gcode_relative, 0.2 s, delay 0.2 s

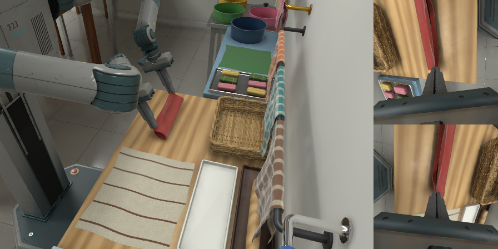R 475 80 876, 43 0 -90, 90 -1 43, 2. L 477 316 876, 42 0 -91, -91 1 -42, 2. Base. Camera 779 -694 1616, -16 73 -67, 97 24 3

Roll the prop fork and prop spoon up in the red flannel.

T1 G91 G1 X-5.2 Y-0.3 Z-3.4 A0.2 B-4.3 C-0.2 S5.4
T2 G91 G1 X-6.0 Y0.2 Z-3.7 A-0.3 B-4.2 C0.0 S4.6
